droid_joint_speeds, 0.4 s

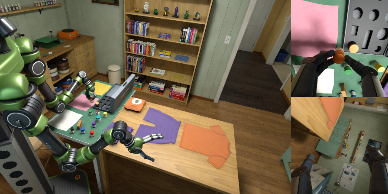R joints 18 12 123 -13 -100 -20, 624 -416 1121, 91 -27 -31, 38 26 89, 126, tips 0 -75 146, 12 74 147, -12 74 147. L joints 44 7 107 42 -108 107, 425 457 910, -1 -1 -100, 71 -71 0, 20, tips 0 18 145, 12 -19 147, -12 -18 147. Torso joints 658. Base. Camera 274 -916 1895, 38 72 -58, 90 -43 6

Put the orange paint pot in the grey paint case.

[0.00, 0.00, 0.00, 0.00, 0.00, 0.00, 0.00, 0.000, 0.000, 0.000, 0.000, 0.000, 0.000, 0.000, 0.000, 0.000, -0.12, 0.41, -0.58, -0.05, 0.20, -0.04, 0.96, 0.000, 0.000, 0.000, 0.000, 0.000, 0.000, 0.000, 0.000, 0.000, 0.000, 0.000, 0.000, 0.000]
